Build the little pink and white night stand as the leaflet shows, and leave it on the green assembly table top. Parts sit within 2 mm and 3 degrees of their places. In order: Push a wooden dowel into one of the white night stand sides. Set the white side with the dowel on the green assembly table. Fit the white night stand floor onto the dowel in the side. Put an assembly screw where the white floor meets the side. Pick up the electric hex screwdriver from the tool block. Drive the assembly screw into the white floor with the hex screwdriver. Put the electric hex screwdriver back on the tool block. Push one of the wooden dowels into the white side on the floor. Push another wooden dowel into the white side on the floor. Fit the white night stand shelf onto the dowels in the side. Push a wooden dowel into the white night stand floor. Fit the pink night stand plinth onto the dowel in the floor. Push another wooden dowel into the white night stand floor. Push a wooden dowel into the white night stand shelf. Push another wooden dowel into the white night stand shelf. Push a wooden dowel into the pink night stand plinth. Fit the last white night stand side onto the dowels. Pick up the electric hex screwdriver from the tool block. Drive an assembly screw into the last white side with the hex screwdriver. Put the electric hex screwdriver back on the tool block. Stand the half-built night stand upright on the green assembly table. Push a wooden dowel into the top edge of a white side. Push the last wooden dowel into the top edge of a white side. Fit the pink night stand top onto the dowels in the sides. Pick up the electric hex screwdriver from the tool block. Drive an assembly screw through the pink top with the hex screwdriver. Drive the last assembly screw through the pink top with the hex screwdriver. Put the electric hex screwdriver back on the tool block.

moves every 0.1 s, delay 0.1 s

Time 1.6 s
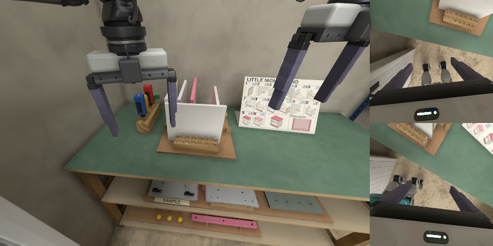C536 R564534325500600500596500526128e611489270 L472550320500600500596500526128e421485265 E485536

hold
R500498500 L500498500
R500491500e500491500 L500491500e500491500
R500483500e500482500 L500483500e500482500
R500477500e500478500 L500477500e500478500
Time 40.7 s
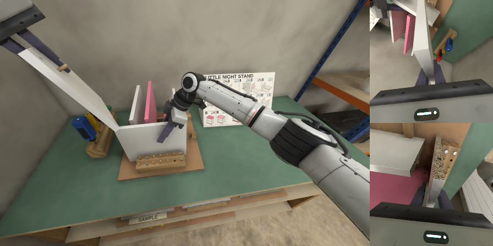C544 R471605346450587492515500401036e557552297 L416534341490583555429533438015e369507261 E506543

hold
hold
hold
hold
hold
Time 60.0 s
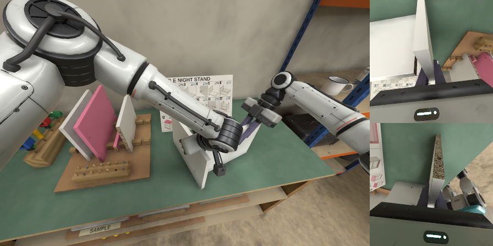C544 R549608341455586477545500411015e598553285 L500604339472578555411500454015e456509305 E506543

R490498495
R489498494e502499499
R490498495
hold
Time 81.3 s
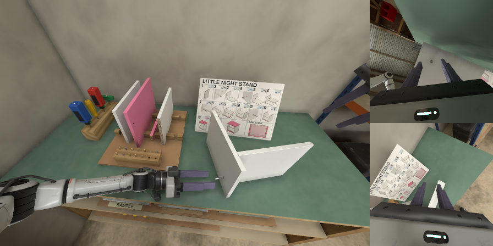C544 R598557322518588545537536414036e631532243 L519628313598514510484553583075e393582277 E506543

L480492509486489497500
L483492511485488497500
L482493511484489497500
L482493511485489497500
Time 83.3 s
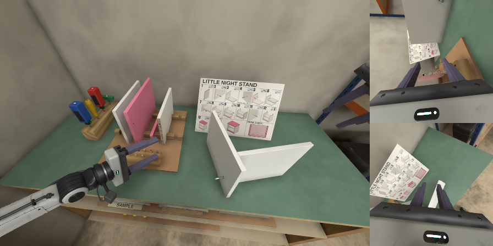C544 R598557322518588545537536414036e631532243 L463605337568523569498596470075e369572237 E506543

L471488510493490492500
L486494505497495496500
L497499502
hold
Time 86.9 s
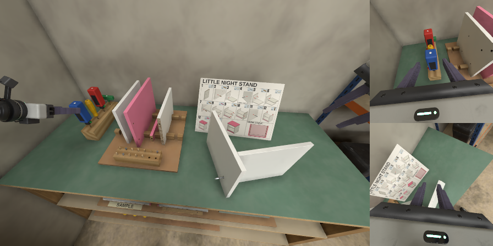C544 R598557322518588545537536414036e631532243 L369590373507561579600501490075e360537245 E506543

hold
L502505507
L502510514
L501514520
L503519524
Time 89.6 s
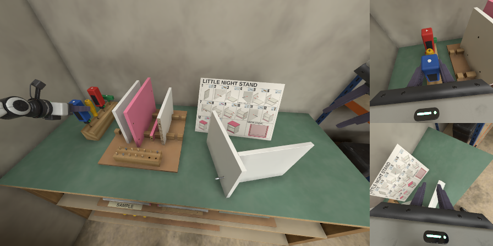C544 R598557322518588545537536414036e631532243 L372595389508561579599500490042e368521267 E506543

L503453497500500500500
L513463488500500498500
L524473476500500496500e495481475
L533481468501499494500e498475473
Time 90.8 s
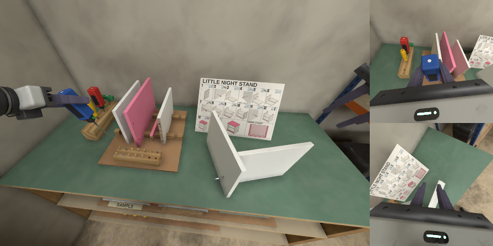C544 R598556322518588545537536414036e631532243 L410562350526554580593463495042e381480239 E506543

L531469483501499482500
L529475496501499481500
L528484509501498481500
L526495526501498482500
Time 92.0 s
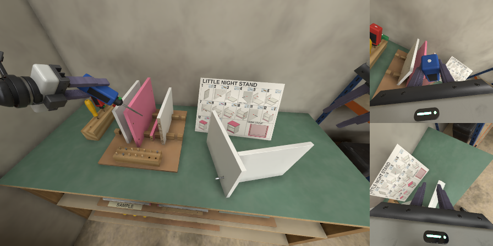C544 R598557322518588544537536414036e631532243 L427555360541540582571430499042e375489245 E506543

L500497498501500499500 B464500499
B458500499
B462500499
B475500499
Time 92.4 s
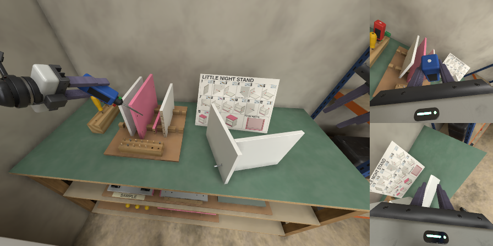C543 R598556322518587545537536414036e631532246 L427554360541538583571429498042e375489247 E506543

hold
hold
hold
hold
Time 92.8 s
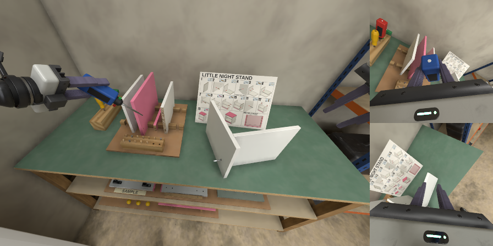C544 R598557322518588545537536414036e631532243 L427555360541539582571429498042e374489245 E506543

hold
hold
hold
R498514510494502503500 L498517496501498492500
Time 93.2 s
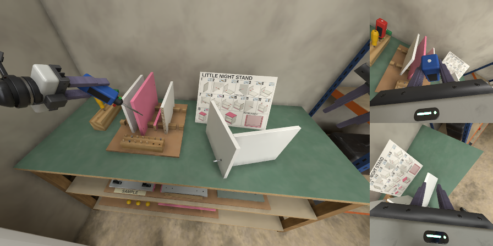C544 R598556322518588545537536414036e631532243 L427554360541539583571429498042e374489245 E506543

R497527519488505506500 L495534491502496484500
R495533524485506507500 L495543489502495482500
R494532523485506508500 L499542489501495482500
R496531522486506508500 L509542486501496483500
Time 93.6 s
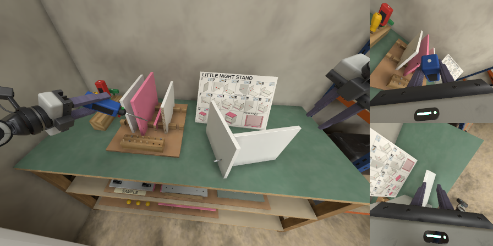C544 R596569331511596524526520406036e626535257 L426571356543525586551414500042e365508247 E506543

R496530522486506507500 L518544484500497485500
R495530523486506507500 L526542483500499487500
R496528522487505506500 L532538483500500488500
R498517513493503504500 L536535484500500490500
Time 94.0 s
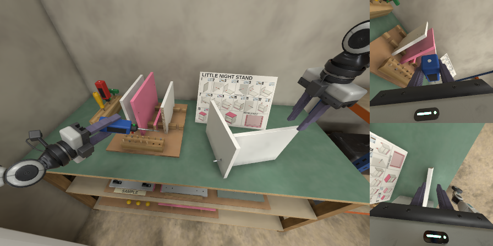C544 R594584342500600499516499401036e616538272 L438592348545515588530405500042e360540244 E506543

R499505504 L538534483500500491500
R501499500501500500500 L539532483500500491500
R501499500 L540533483499501492500
L540533484499501492500
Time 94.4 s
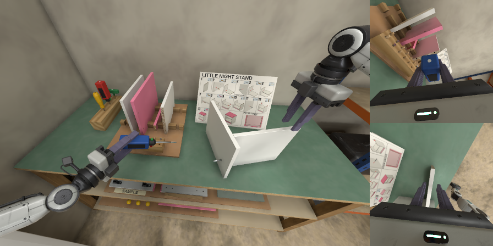C544 R594584342500600500516500401036e614538274 L453605342546510588520402500042e368571237 E506543

L540533484500501492500
L539532483500501491500
L539532483500501491500e531534496
L539531485499501492500e531529500
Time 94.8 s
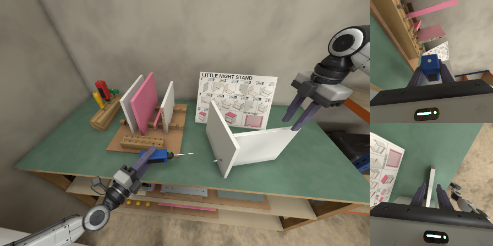C544 R594584342500600500516500401036e615538274 L473621334548502588505400500042e383590233 E506543

L538528487499501494500e530526501
L532517492500500496500e526520502
L524507498500500498500e520514502
L514502501
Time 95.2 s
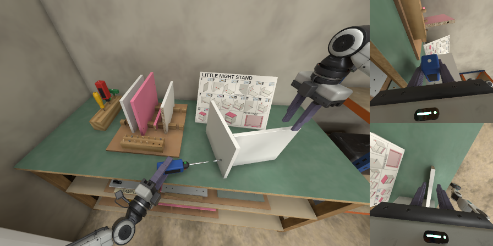C544 R594584342500600500516500401036e614538273 L485628332548500588500400500042e394599234 E506543

L506501500
L501499500
hold
hold
hold
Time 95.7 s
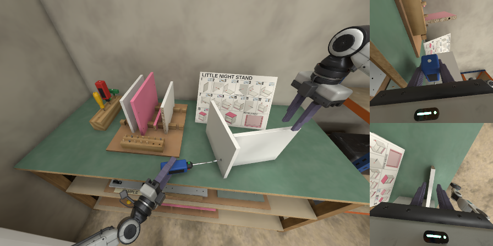C544 R594584342500600500516500401036e615538273 L486628332548500588500400500042e395600234 E506543

R500512501
R500525501
R500534501e502511497
R500537500e502511497
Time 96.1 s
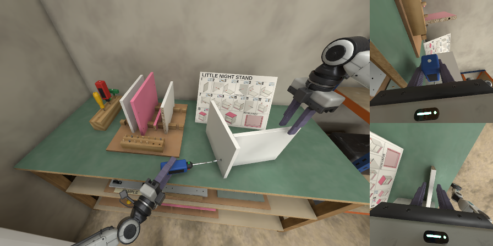C544 R593593343500600500516500401036e615541273 L486628332548500588500400500042e395600234 E506543

R500538499
R500536500
R500525500500500500500
R500513500
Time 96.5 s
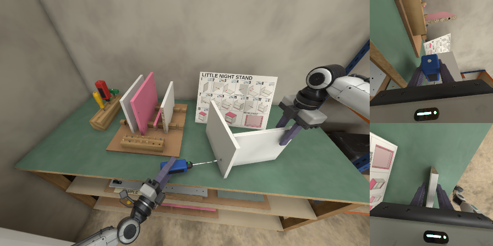C544 R594608343500600499516499401036e615547271 L486628332548500588500400500042e395600234 E506543

R500505500
hold
hold
R499500500500500500464
hold
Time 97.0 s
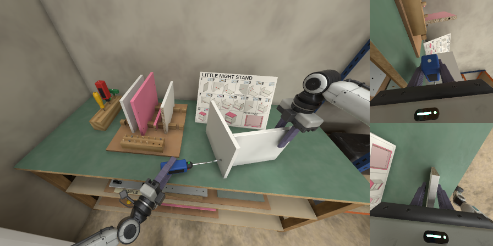C544 R594609343500600499516499401036e615548271 L486628332548500588500400500042e395600234 E506543

hold
hold
hold
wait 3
L503501501500500499500
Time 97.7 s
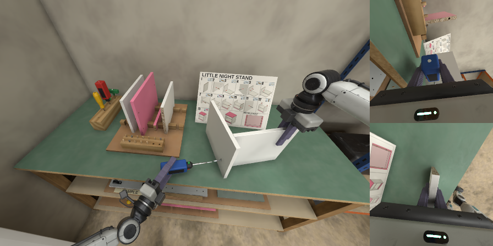C544 R593609343500600499516499401015e615548271 L486628332548500588500400500042e395600234 E506543

L505503503500499499500
L505502503
L504500501
L504499501
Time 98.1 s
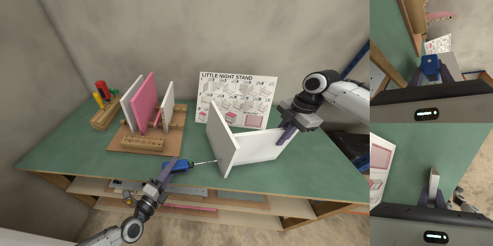C544 R593609343500600499516499401015e615548271 L488629333547500588500400500042e398601234 E506543

L505499501
L506499501
L507499500
L508499500
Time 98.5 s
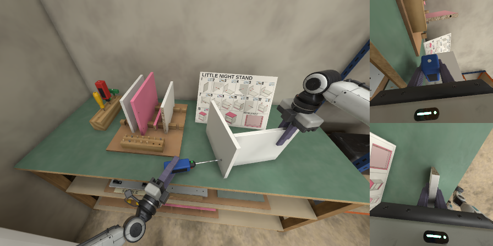C544 R594609343500600500516500401015e615548271 L490629333547500588500400500042e399602234 E506543

L509499500
L508499500
L507499500
hold
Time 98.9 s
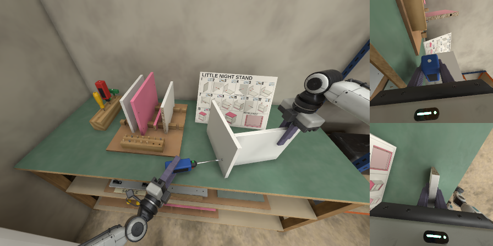C544 R595609343501600500516500401015e615547271 L491629333547500588499400501042e400603234 E506543

L507498500
hold
hold
hold
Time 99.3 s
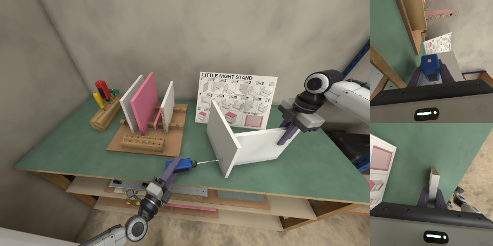C544 R595609343500600500516500401015e615547271 L491628333547500588499400501042e400603234 E506543

L506499500
hold
hold
hold
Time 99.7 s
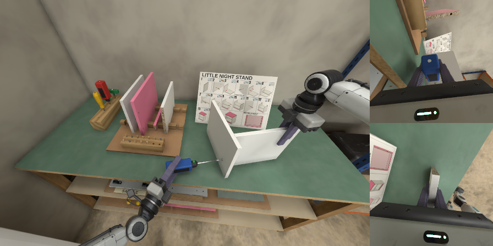C544 R595609343500600501516500401015e616547271 L491628333547500588499400501042e401603234 E506543

hold
hold
hold
hold
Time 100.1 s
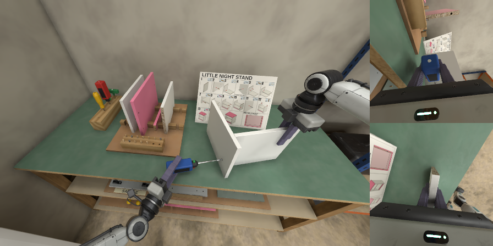C544 R594609343500600501516501401015e615548271 L492628333547501588499400501042e401603234 E506543

hold
L507499500
L510499501
L510499501
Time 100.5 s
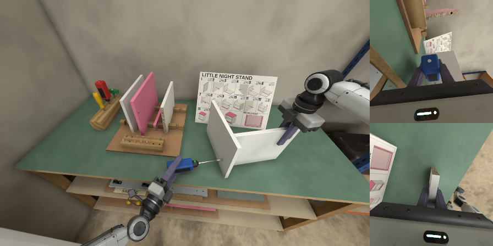C544 R595609343501600501516501401015e616547271 L493629334547501588499400501042e402604234 E506543

hold
R494501498
L508498500
hold
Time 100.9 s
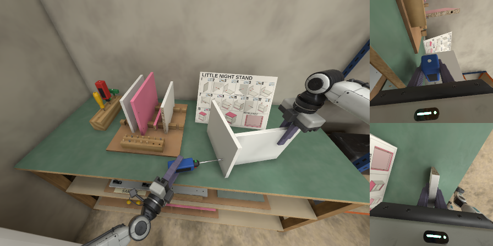C544 R595609343501600501516501401015e616547270 L493629334547501588499400502042e403604234 E506543

hold
hold
hold
hold
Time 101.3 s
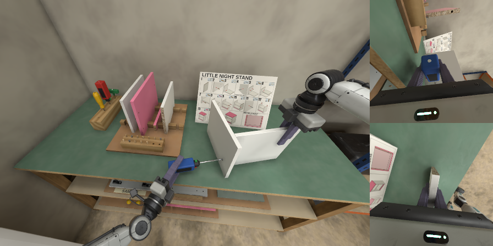C544 R595609343501600501516501401015e616547270 L494628334547501588499400502042e403604234 E506543

L507498499
hold
hold
L506498500
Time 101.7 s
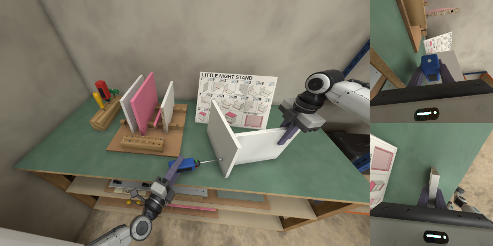C544 R595609343501600501516501401015e616547270 L494628334547501588499400502042e404604234 E506543

hold
L506498500
hold
hold
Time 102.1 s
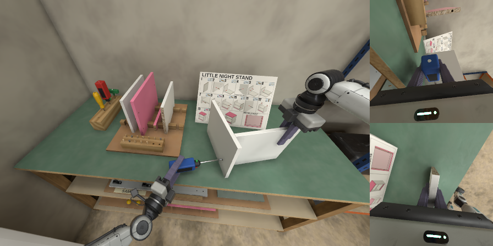C544 R595609343501600502516501401015e616547270 L494629334547501588499400502042e404605234 E506543

hold
L506498499
hold
hold
